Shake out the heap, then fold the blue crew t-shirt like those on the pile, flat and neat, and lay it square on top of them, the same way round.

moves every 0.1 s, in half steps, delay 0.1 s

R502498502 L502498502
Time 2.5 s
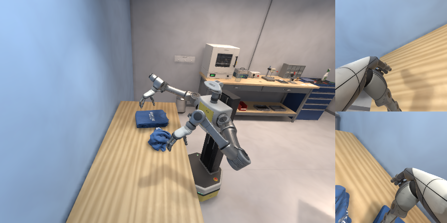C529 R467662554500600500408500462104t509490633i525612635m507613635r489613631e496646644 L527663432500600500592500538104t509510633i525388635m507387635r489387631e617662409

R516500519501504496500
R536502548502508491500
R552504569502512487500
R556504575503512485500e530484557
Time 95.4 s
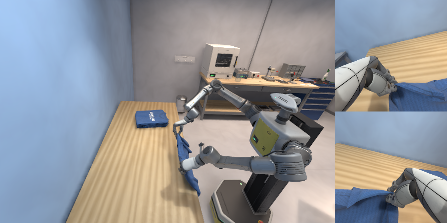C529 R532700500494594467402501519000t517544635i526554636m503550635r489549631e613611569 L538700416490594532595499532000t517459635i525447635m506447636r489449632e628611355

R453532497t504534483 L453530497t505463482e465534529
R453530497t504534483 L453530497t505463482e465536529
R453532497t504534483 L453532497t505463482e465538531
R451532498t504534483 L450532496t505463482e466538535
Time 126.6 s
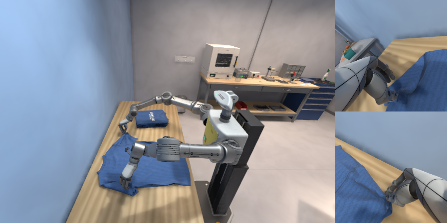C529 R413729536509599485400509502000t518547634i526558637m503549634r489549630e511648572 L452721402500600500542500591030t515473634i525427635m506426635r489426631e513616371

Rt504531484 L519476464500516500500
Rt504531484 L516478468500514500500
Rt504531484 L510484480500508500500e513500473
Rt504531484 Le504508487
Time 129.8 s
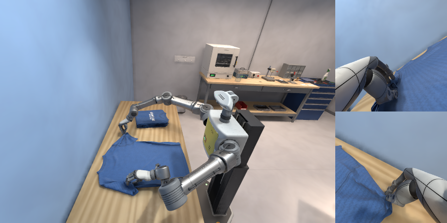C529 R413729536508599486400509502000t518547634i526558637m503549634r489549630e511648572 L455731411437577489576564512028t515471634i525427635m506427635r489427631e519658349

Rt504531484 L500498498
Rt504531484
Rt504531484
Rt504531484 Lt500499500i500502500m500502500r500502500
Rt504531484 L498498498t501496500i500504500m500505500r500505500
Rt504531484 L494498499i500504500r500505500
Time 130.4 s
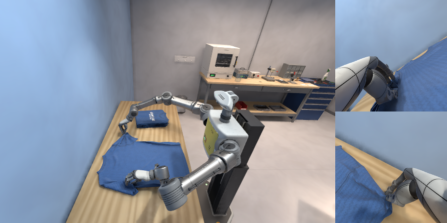C529 R413729536508599486400509502000t518547634i526558637m503549634r489549630e511648572 L454731411437577490576564512024t515470634i525429635m506430635r489429631e519658349

Rt504531484 L494498499t501496500i500505500m500505500r500505500
Rt504531484 L494496499t501497500i500505500m500505500r500505500
Rt504531484 Lt501497500i500505500m500505500r500505500
Rt504531484 Lt501497500i500505500m500505500r500505500
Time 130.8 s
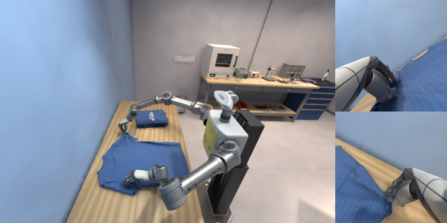C529 R413729536508599486400509502000t518547634i526558637m503549634r489549630e511648572 L452731411437577490576564512015t516466634i525435635m506435635r489435631e519658350

Rt504531484 Lt501496500i500505500m500505500r500505500
Rt504531484 Li500505500m500505500r500505500
Rt504531484 Lt501496500i500505500m500505500r500506500
Rt504531484 Lt501496500i500505500m500505500r500506500
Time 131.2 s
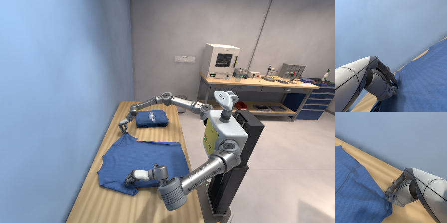C529 R413729536508599486400509502000t518547634i526558637m503549634r489549630e511648572 L452731411437577490576564512004t517462634i525442636m506442636r489442632e519658350

Rt504531484 Li500506500m500505500r500506500
Rt504531484 Lt501496500i500506499m500505500
Rt504531484 Lt501496500
Rt504531484 Lt501495500
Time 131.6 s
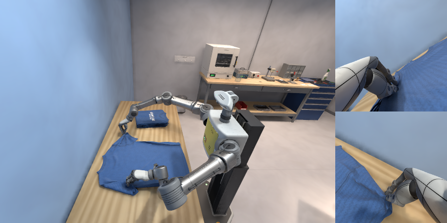C529 R413729536508599486400509502000t518547634i526558637m503549634r489549630e511648572 L452731411437577490576564512000t517460635i526447635m507446637r489448632e519658350

Rt504531484 Lt501493500
Rt504531484 Lt501492499
Rt504531484 Lt501494499m500504498
Rt504531484 Lt502483494i497508497m499508496
Rt504531484 Lt504471488i495514494m499512494
Rt504531484 Lt505464482i494517491m499514492
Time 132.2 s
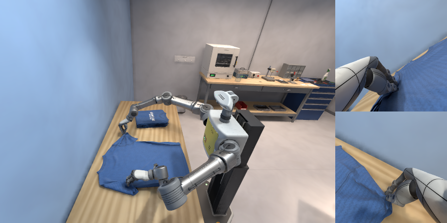C529 R413729536508599486400509502000t518547634i526558637m503549634r489549630e511648572 L452731411437577490576564512000t517457635i525449635m507445637r489448632e519658350

Rt504531484 Lt504465483i494516492
Rt504531484 L498490490502506498500t504467483i492514493
Rt504531484 L489476478505512495500t504470484i493518491
Rt504531484 L486466468507514493500t503471484i493520490m502507496e525446460
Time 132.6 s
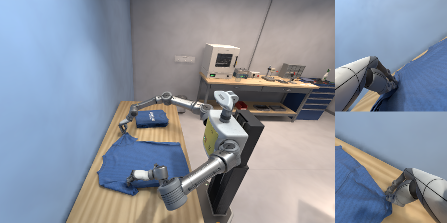C529 R413729536509599486400509502000t518547634i526558637m503549634r489549630e511648572 L452730410437578492577563510000t518451634i527447636m504452634r489449631e521655346

Rt504531484 L485462466506516491500t503471485e527440460
Rt504531484 L486462468506516491500t503471485
Rt504531484 L483462467506516491500t503472485
Rt504531484 L485466466506516491500t503472485
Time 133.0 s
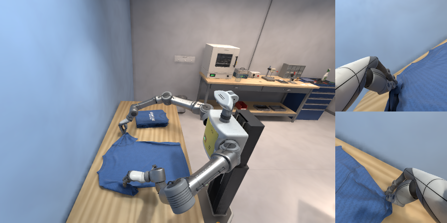C529 R413728536508599486400509502000t518547634i526558637m503549634r489549630e511648572 L449723404442582502582558504000t519450633i526445636m506451634r489448632e527644338

Rt504531484 L484462469506516491500t503472485
Rt504531484 L489472478505512493500t503472485
Rt504531484 Lt503472485
Rt504531484 Lt503472485
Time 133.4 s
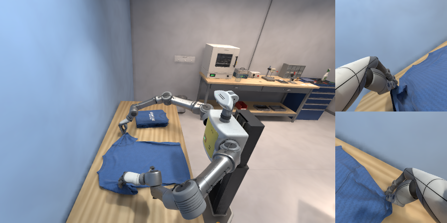C529 R413728536508599486400509502000t518547634i526558637m503549634r489549630e511648572 L446717399447585510585553498000t519450633i526445636m506451634r489448632e533638333

Rt504531484 L502498500t503472485
Rt504531484 Lt503472485
Rt504531484 Lt503472485
Rt504531484 Lt503472485
Rt504531484 Lt503472485
Rt504531484 Lt503472485
Rt504531484 Lt503472485
Rt504531484 Lt503472485
Rt504531484 Lt503472485
Rt504531484 L502498498t503472485
Rt504531484 L495494487500504498500t503472485
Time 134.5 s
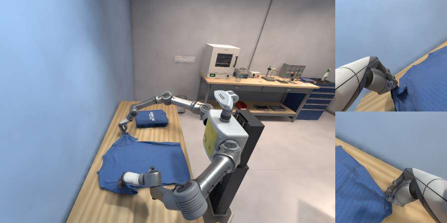C529 R413728536508599486400509502000t518547634i526558637m503549634r489549630e511648572 L446717399447585510585553499000t519450633i526445636m506451634r489448632e533638333

Rt504531484 L488490472501510496500t503472485e518488486
Rt504531484 L486486462501514496500t503472485e525488481
Rt504531484 L486488460501514494500t503472485e523494481
Rt504531484 L486486462501514494500t503472485e524498479
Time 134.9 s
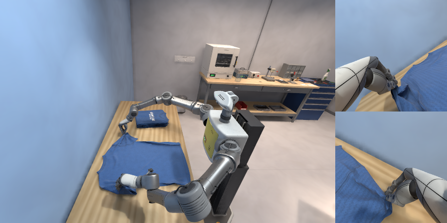C529 R413729536509599486400509502000t518547634i526558637m503549634r489549630e511648572 L443716393451586514586551493000t519450633i526445636m506451634r489448632e538636329

Rt504531484 L486488460503514493500t503472485e523506481
Rt504531484 L486488460503514493500t503472485e523514481
Rt504531484 L484486462501512496500t503472485e526528477
Rt504531484 L484486462501512496500t503472485e526542477
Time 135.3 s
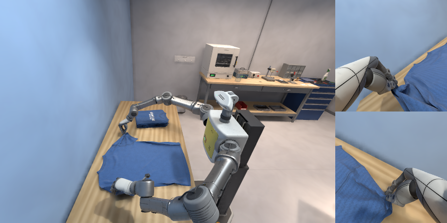C529 R413729536508599486400509502000t518547634i526558637m503549634r489549630e511648572 L440714386456588519587547485000t519450633i526445636m506451634r489448632e544638324

Rt504531484 L484488462501514494500t503472486e528556476
Rt504531484 L484488460501514494500t503472486
Rt504531484 L486486462501514496500t503472485
Rt504531484 L488496462501514494500t503472485
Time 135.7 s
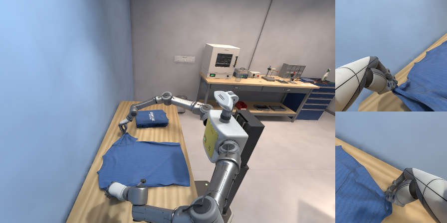C529 R413728536508599486400509502000t518547634i526558637m503549634r489549630e511648572 L437712378462590523587543477000t519450633i526445636m506452633r489448632e549648320

Rt504531484 L489508463500514492500t503472485
Rt504531484 L489516463500514492500t503472485
Rt504531484 L491518463498514492500t503472485
Rt504531484 L491518465498516490500t503472485
